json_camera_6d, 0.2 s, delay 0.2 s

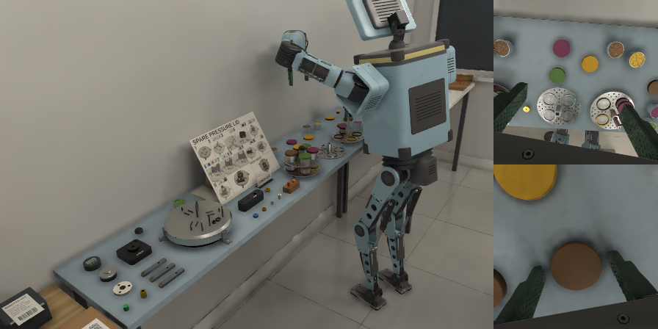R 623 -290 2550, 1 88 47, 50 -41 76, 76. L 272 -436 2168, 7 90 43, 75 -33 58, 110. Base. Camera 895, -7 -90 -43
{"right": {"position": [0.623, -0.290, 2.550], "rotation": [-0.863, -0.234, 0.447, 0.505, -0.411, 0.759], "gripper": 0.076}, "left": {"position": [0.272, -0.436, 2.168], "rotation": [-0.662, -0.282, 0.695, 0.747, -0.329, 0.578], "gripper": 0.110}, "base": [0.000, 0.000, 0.000]}

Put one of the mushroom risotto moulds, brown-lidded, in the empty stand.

{"right": {"position": [0.624, -0.288, 2.550], "rotation": [-0.865, -0.232, 0.445, 0.502, -0.411, 0.761], "gripper": 0.047}, "left": {"position": [0.272, -0.436, 2.168], "rotation": [-0.662, -0.281, 0.695, 0.746, -0.329, 0.578], "gripper": 0.110}, "base": [0.000, 0.000, 0.000]}
